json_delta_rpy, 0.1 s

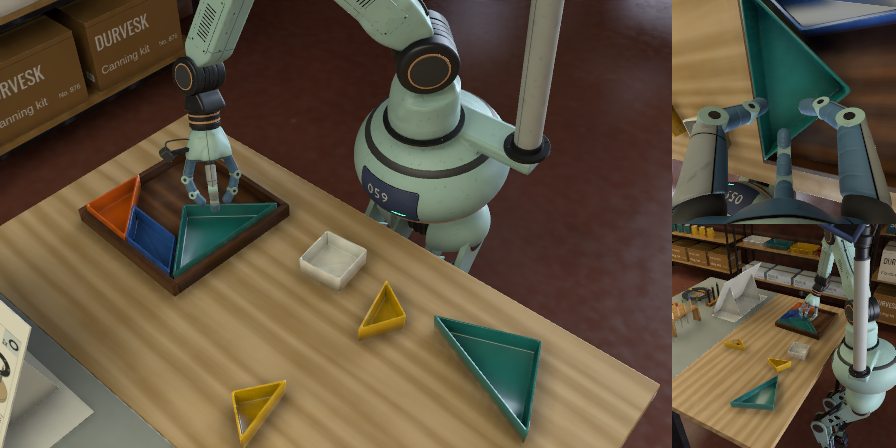R 338 -221 84, 26 29 -92, -57 -72 -39, 40, tips 0 -29 146, 24 14 146, -24 14 146. Base. Camera 1063 696 1130, -55 -46 -70, -64 77 1

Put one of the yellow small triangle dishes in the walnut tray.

{"arm": {"position": {"x": 17.6, "y": 21.0, "z": 0.7}, "rotation": {"roll": -0.8, "pitch": 0.5, "yaw": 5.4}, "grip": 0.29}}
